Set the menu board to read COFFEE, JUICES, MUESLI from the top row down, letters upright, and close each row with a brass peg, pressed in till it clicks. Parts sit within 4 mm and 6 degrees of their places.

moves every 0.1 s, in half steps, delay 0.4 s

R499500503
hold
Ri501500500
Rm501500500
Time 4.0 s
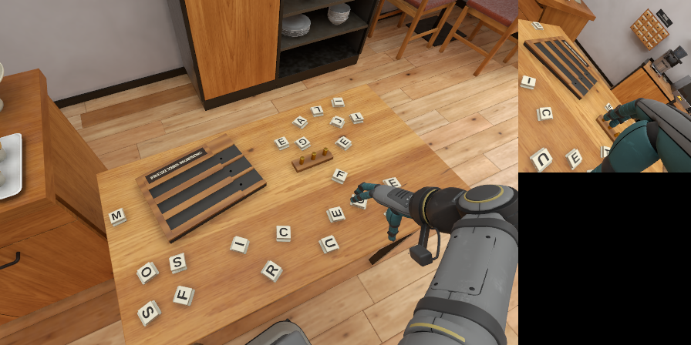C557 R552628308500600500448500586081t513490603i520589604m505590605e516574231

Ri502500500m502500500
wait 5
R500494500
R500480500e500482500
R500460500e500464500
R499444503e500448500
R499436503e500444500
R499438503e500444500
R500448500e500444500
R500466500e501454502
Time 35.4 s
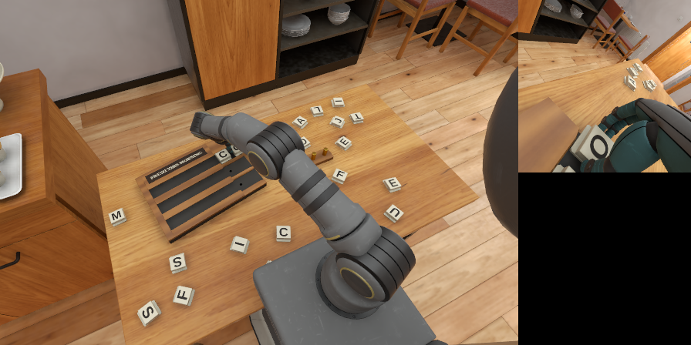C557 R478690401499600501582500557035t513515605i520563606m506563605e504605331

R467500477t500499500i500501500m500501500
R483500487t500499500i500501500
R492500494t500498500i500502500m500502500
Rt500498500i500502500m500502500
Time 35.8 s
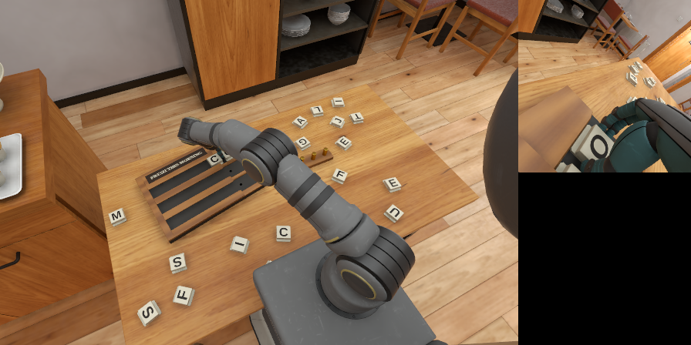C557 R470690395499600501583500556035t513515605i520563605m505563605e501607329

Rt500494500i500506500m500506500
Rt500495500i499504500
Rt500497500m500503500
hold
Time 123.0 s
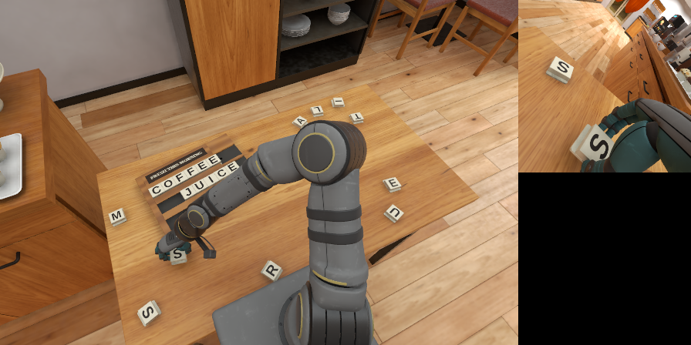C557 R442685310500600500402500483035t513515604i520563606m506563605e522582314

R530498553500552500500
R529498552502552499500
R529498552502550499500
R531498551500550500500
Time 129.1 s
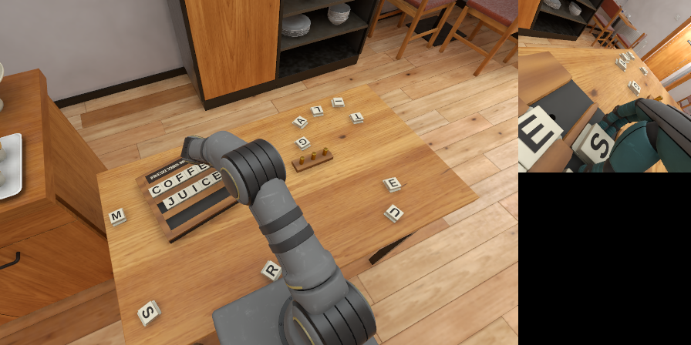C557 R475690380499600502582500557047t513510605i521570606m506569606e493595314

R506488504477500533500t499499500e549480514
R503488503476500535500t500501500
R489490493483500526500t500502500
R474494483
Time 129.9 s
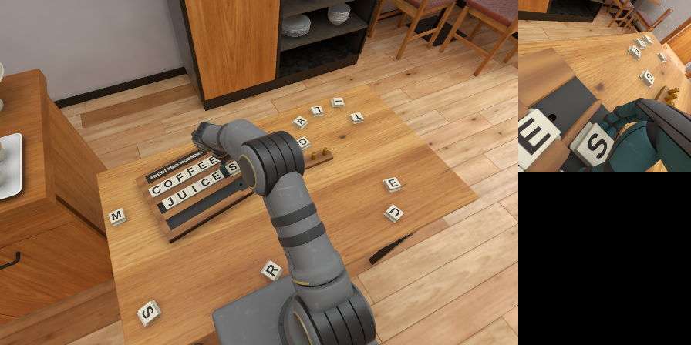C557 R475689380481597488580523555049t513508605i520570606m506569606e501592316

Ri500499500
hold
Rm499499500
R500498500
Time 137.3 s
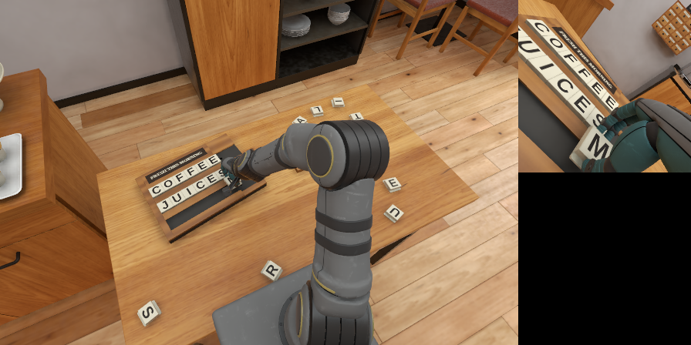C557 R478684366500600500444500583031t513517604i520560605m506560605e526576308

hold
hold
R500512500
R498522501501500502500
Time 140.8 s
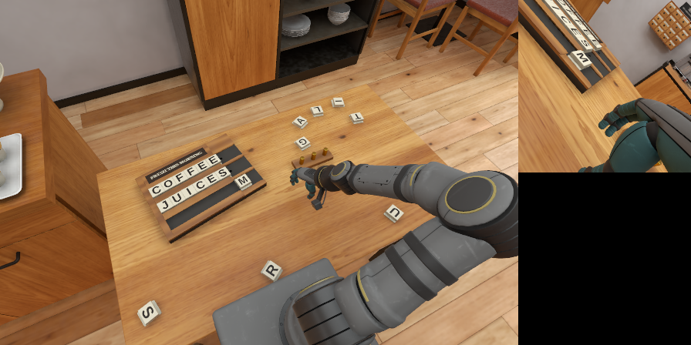C557 R532685356500600501440499580051t513508604i520571605m506571605e569582287

R640500466499496498500
R640500466499496498500
R641500468499496498500
R643500467497496499500
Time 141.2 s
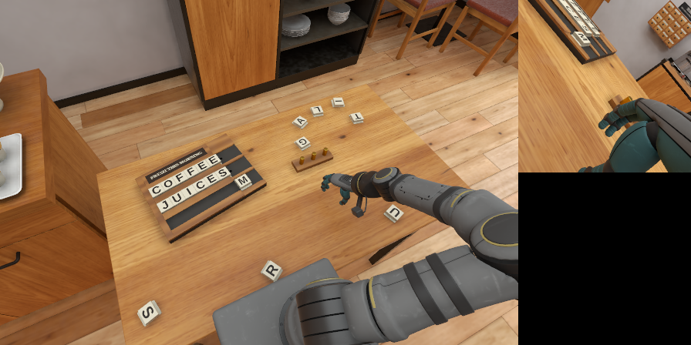C557 R555685351499600500438499578051t513508604i520571605m506571605e576585275

R627502470
R601504476498496501500
R566504483500498500500
hold
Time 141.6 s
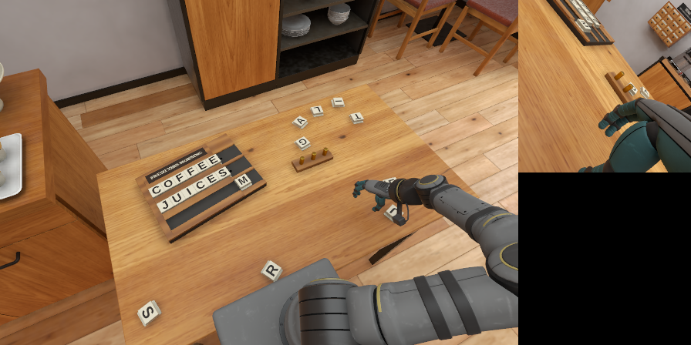C557 R578685346500600501436499577051t513508604i520571605m506571605e580591268

hold
R503500501
hold
hold
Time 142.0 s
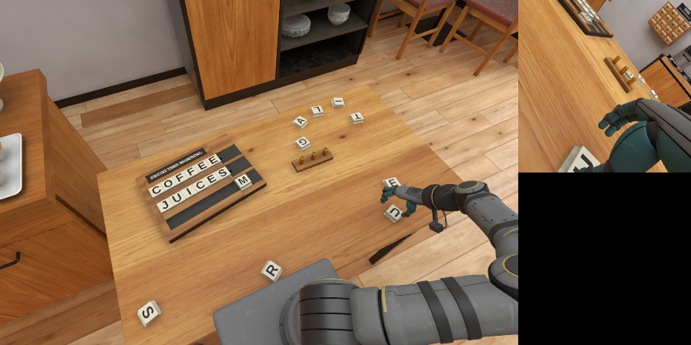C557 R596686341499600500434500575051t513508604i520571605m506571605e584597266

R504518505
R509534508
R509544508
R506542504t500504500i500497500m500497500
R501532502t500506500i500495500m500495500
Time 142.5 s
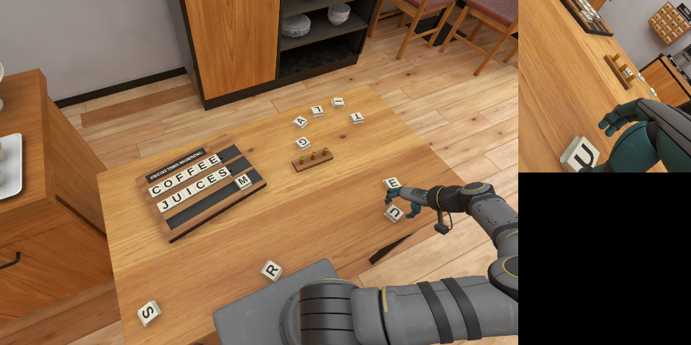C557 R598686341500600500434500575051t513508604i520571605m506571605e584597266

R498524501i500495500m500495500
Rt500505500i500495500m500495500
Rt500504500i500495500m500495500
Rt500504500i500495500m500495500
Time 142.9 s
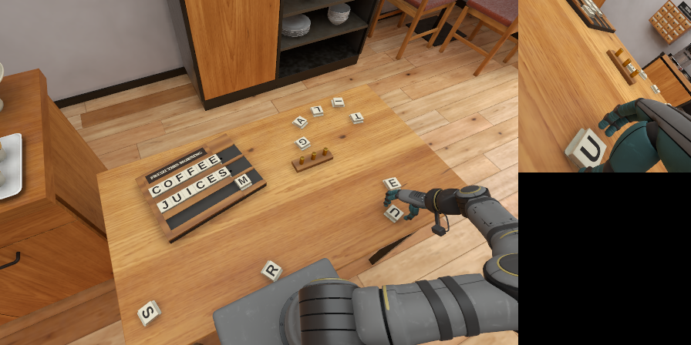C557 R599692341500600500434500575050t513508604i520571605m506570605e586601268

Rt500499500i500498500m500501500
R501488502t500506500i500498500m500498500
R497474503500502500500t501512498i499496499m500495498
R482454508500510500500t501518497i499493499m500492498
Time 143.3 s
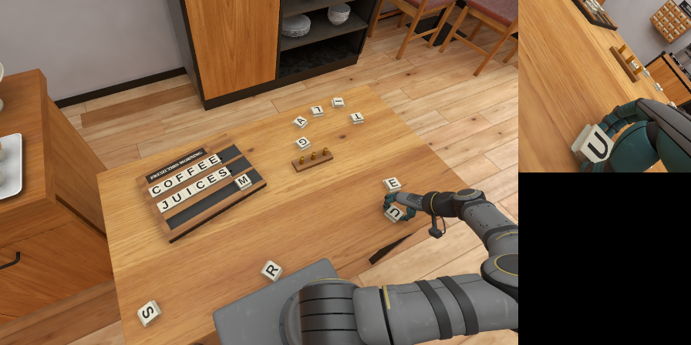C557 R599695341500600500434500575039t513514604i520565605m506564605e586603269

R458442513500520500500t501516497
R432448524500532500500t501517497i499491499m499491498
R411464531500540500500
R400482534500546500500
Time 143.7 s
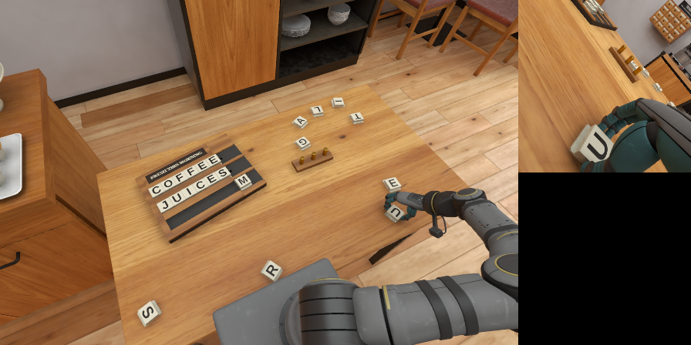C557 R600693342500600500434500575037t513514604i520563605m506564605e586602268

R394492536500548500500
R392496537500550500500
R392498537500550500500
R392500537500550500500
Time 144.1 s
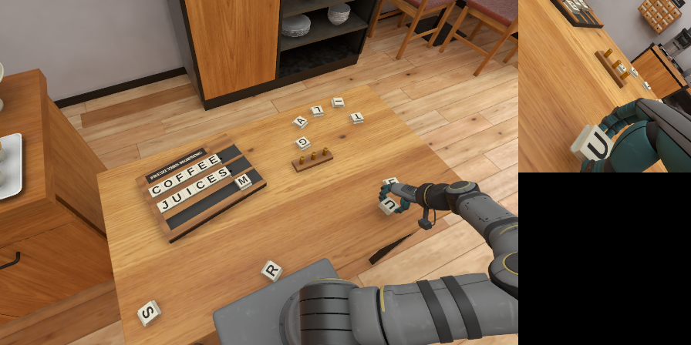C557 R591685344500600500446500584035t513515604i520563606m505563605e581592267

R392500537500550500500
R394500536500550500500
R394500536500550500500
R394500536500550500500
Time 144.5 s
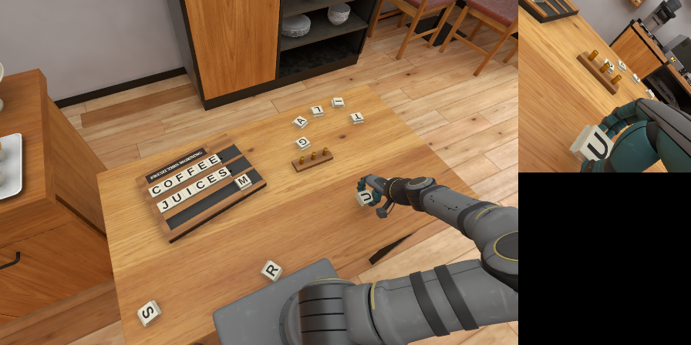C557 R574684350500600500471500596035t513515605i520563606m505563605e575583271

R394498536500550500500
R394498536500550500500e410484573
R394498536500550500500e419496568
R392498537499550498500e432508564
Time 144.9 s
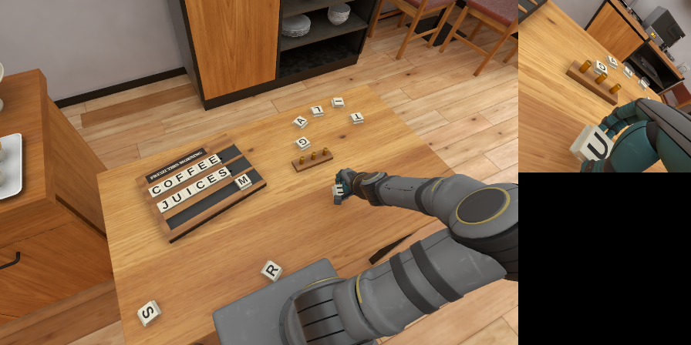C557 R557685356500600500499500600035t513515605i520563606m505563605e564576282

R392500537499550498500
R391500535499550498500
R393500534500550500500
R393500534500550500500
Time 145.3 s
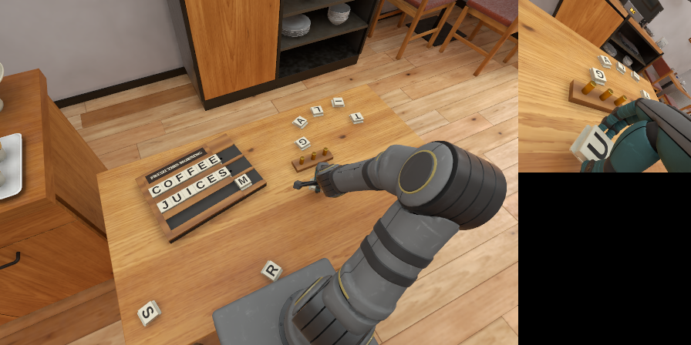C557 R539684362499600500527500596035t513515605i520563606m505563605e550573295

R391500535500550500500
R391500535498550501500
R395502534498548501500
R412504526500540500500
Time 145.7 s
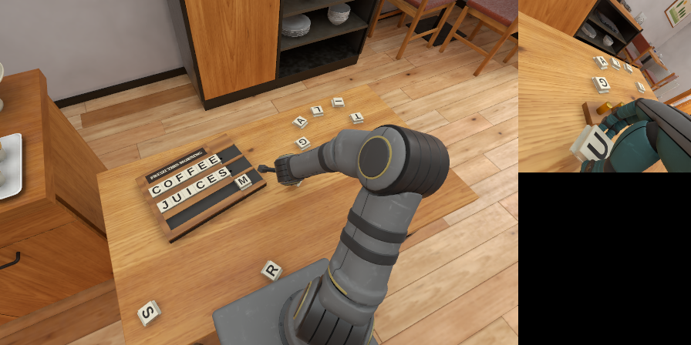C557 R522684368500600500553500585035t513515605i520563606m505563605e540576305

R435508519500530500500
R461506510
hold
hold
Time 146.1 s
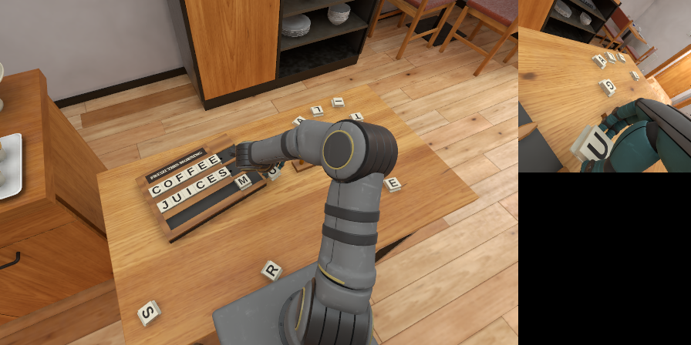C557 R505684374500600500574500567035t513515605i520563606m505563605e531585315

hold
Rt500517496m500492498
hold
R503504501
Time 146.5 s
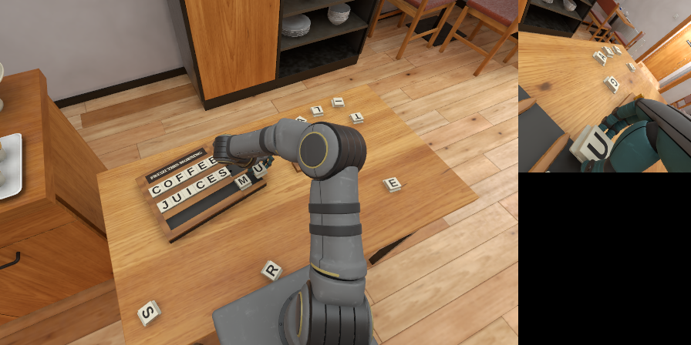C557 R496685376500600500582500557035t513515605i520563606m505563605e524591320

R503516501503498501500
R502524499
R502526499
R500520500
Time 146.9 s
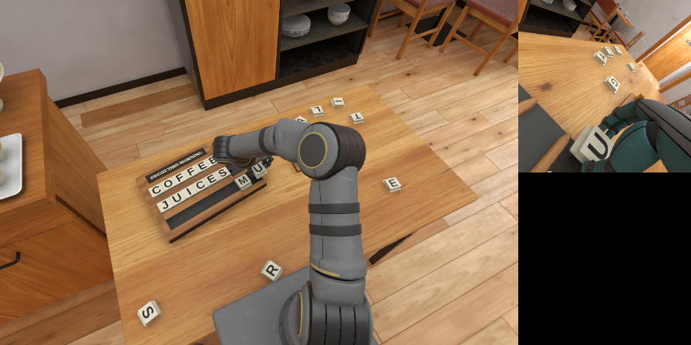C557 R496685376500600500582500557035t512515604i520563606m505563605e524591320

R497514499
R484508490
R467502477
R449500466
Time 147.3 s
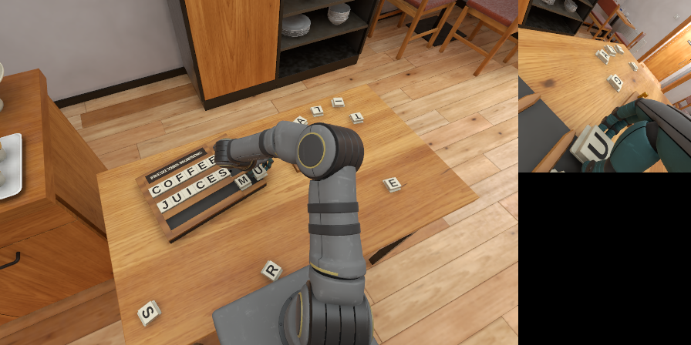C557 R496689376500600501582500557035t512515604i520563606m505563605e524592321

R439500461e473506502
R444500463t501508499i500496499m500496499
R459500471t500501500i500500501m500499500
R473500481t500499500i500501500m500501500
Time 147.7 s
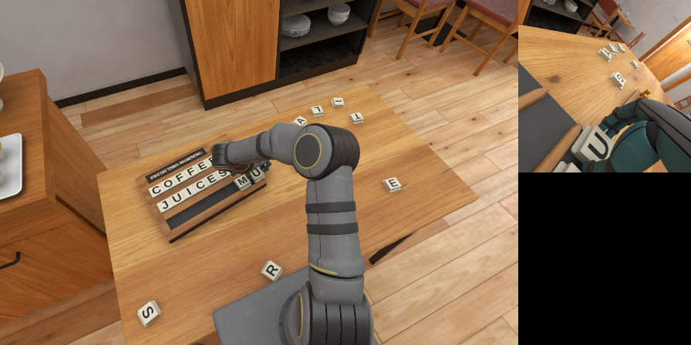C557 R494690374499600501582500557035t512516604i520563606m505563605e523593321

Rt500498500i500502500m500502500
Rt500498500m500502500
Rt500497500i500503500m500503500
Rt500495500i500504500m500504500
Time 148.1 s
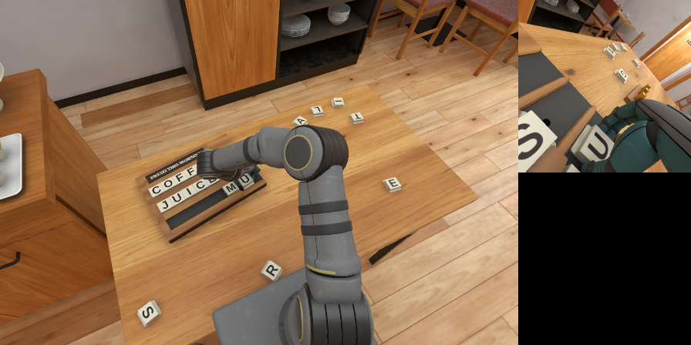C557 R485690369500600501582500557037t512515604i520564606m505564606e519594321

Rt501496500
hold
Rt501499500
Rt501500500m500499500
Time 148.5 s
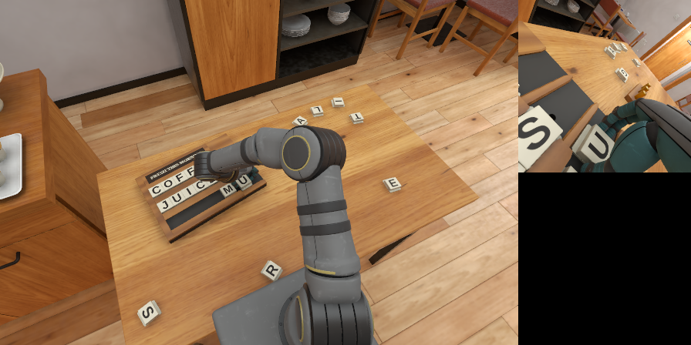C557 R484690368499600501582500557042t512512604i520566606m505567606e518594321

R500488500i500499500
R504476501
R523470501500494500500
R546472500500486500500
R582482499500476500500
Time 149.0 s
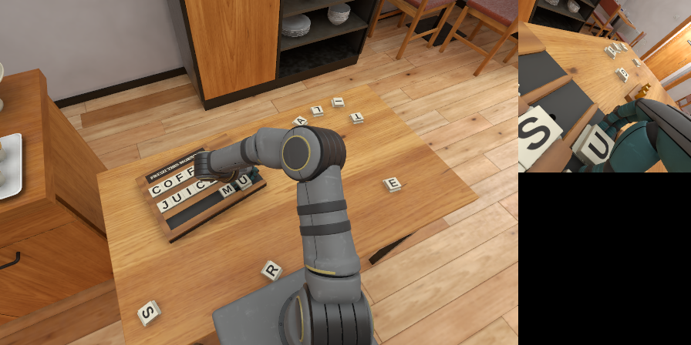C557 R484690368499600501582500557047t513509604i520569606m505569606e518594321

R607490499500468500500
R627496497499462498500
R633498497499460498500e578450448
R637500496499460498500
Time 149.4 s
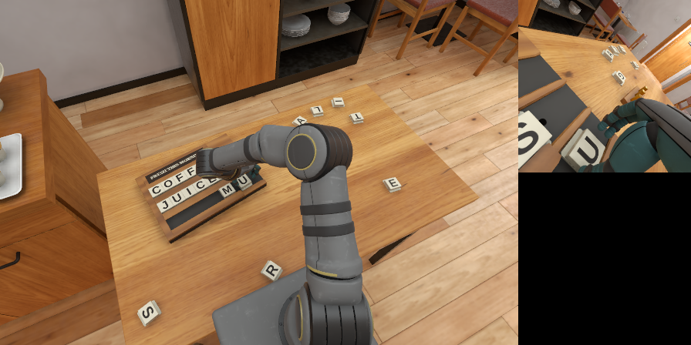C557 R487687368499600501580500560047t513509604i520568606m505568606e520590319

R635500497498460501500
R635500497498460501500
R635500497498460501500
R635500497500460500500
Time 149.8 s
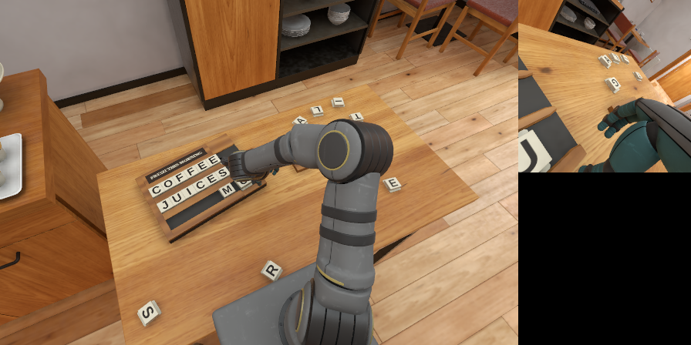C557 R505685368500600501567499574046t513509604i520568606m505568606e532581313

R635500497500460500500e564492452
R635500497500460500500e571502452
R635500497500460500500e577510452
R635500497500460500500e580520454
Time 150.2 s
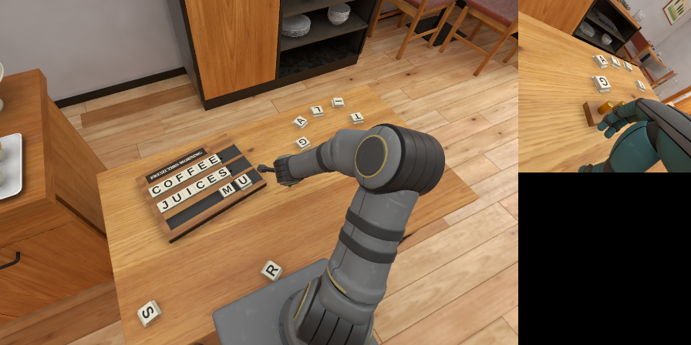C557 R527685368500600501549500587046t513509604i520568606m505568606e542576304

R635500497500460500500e582528453
R637500496499460498500
R637500496499460498500
R637500496499460498500
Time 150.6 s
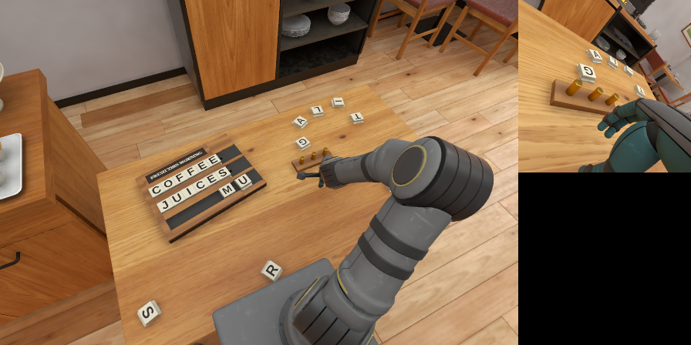C557 R549685367499600500528500596046t513509604i520568606m505568606e552575296

R636500498500460500500
R636500498500460500500e558562484
R632500498500460500500e551566494
R612502496500466500500
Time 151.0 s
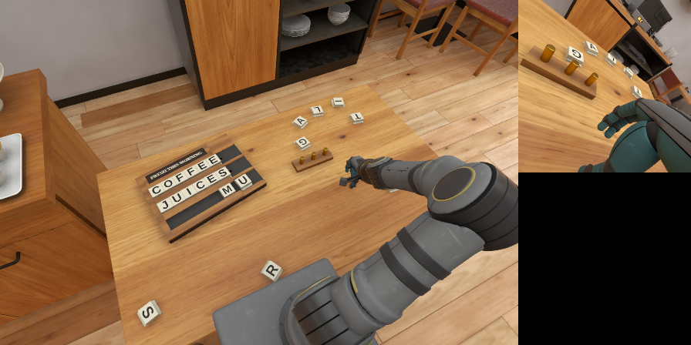C557 R571685367500600500506500600046t513509604i520568606m505568606e565580289

R585502496500474500500
R550502499
hold
hold
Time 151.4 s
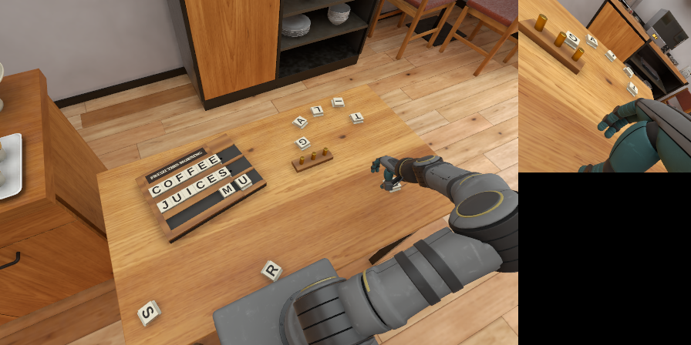C557 R593685367500600500483500599046t513509604i520568606m505568606e575590286

hold
R498500501
hold
hold
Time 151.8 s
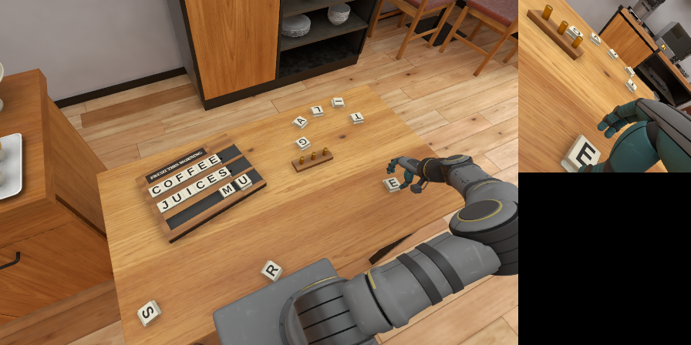C557 R604686366500600500472500596046t513509604i520568606m505568606e579597286

hold
hold
R496500501
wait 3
R504516505
R506530506500498500500
R506542506
R504540505t500503500i500497500m500497500
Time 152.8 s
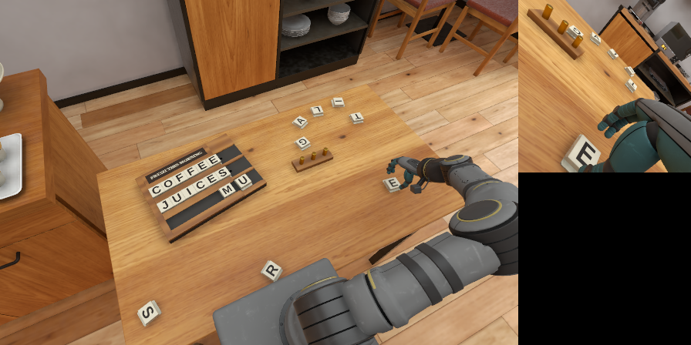C557 R604686366500600500472500596046t513509604i520568606m505568606e579596286

R501532502t500505500i500495500m500495500
R498524501m500494500
Rt500505500i500494500m500494500
Rt500504500i500494500m500494500
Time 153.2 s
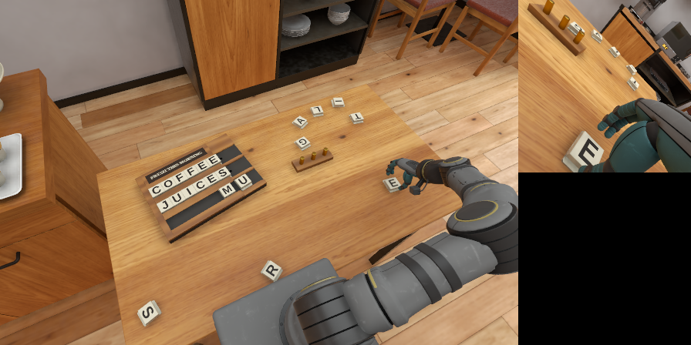C557 R604690367500600500471500596046t513509604i520568606m505568606e580600288

Rt499504500i500494500m500495500
Rt499500500i500498500m500499500
R501488502t500507499i500496499m500498499
R496474501t501514497i499494498m500495498
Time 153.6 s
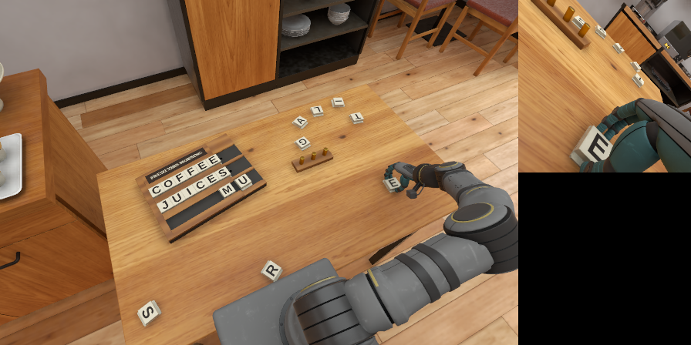C557 R605694367500600500471500596036t513514604i520563606m505563605e581603288

R476454504t502518496i499492498m500492497
R447442504500496500500
R412448507500494500500t502517497i499490498m500491498
R385464509500490500500
